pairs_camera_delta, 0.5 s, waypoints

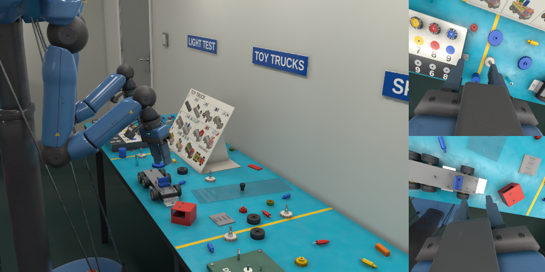R -140 80 1390, 22 91 36, 75 8 -66, 36. L -297 -74 1866, 18 88 43, 53 28 -80, 50. Base. Camera 668, 1 -95 -31

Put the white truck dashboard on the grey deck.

R: position x=-1 y=+1 z=-3 rotation rx=+0.2 ry=+0.0 rz=+0.0 | L: position x=-1 y=-1 z=-3 rotation rx=+0.2 ry=+0.0 rz=-0.1 | base forward=-2 left=+36 turn_left=-4.0
